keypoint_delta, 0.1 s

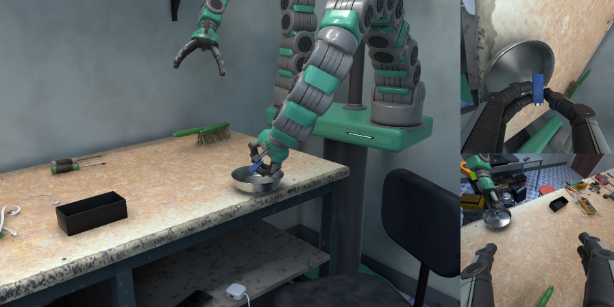R -103 175 1434, -16 69 -71, -97 -24 -1, 126, tips 0 -75 146, 12 74 147, -12 74 147. L 68 415 1173, -31 68 67, -62 -68 40, 12, tips 0 16 145, 12 -14 146, -12 -13 147. Camera 491, -1 31 95, 100 3 0

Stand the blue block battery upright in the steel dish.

R500500500 L500506496505502500498480521t500487494i500510496m500511496
